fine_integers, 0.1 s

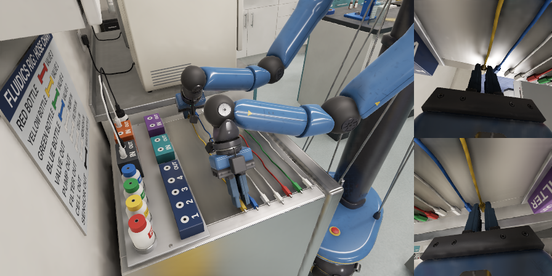R 628 -215 25, 1 -54 -84, 100 -2 2, 13. L 626 221 25, 1 54 -84, -100 -3 -3, 13. Base. Camera 803 557 517, -23 -75 -62, -94 35 -7
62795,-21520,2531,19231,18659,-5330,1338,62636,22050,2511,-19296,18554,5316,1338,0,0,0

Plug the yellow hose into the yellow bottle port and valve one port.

63093,-20487,4701,20335,18399,-3935,23,62734,21992,4569,-20504,18079,3898,27,13,9,-1
